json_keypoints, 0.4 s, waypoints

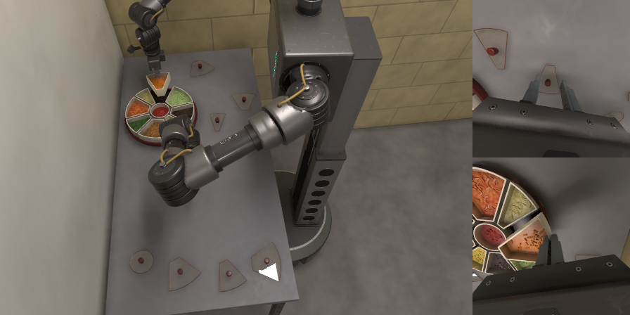R 574 -303 113, 0 0 -100, 18 -98 0, 3. L 397 198 96, 1 0 -100, 9 100 0, 37. Base. Camera 258 871 1257, -1 -54 -84, -100 2 0
{"right": {"points": [574.1, -302.9, 233.0, 572.3, -292.0, 113.0, 576.4, -314.7, 113.1]}, "left": {"points": [396.3, 198.3, 216.4, 399.9, 226.9, 96.4, 394.7, 169.6, 96.4]}, "base": [0.0, 0.0, 0.000]}

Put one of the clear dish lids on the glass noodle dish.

{"right": {"points": [570.5, -290.3, 223.1, 569.8, -280.3, 103.1, 571.1, -300.3, 103.1]}, "left": {"points": [300.7, 311.8, 216.4, 303.6, 340.6, 96.5, 298.4, 283.3, 96.4]}}
